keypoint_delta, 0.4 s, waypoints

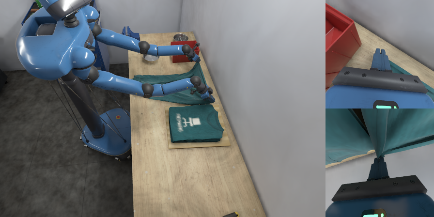R 383 1013 809, 67 74 -7, 12 -1 99, 3. L 334 1018 1247, 60 71 35, 52 -1 -86, 2. Base. Camera 1991, 2 81 58, 100 -3 0

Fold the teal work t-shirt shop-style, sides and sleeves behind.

R501500489501498496501499487 L500501503496499507501498499 B500500500
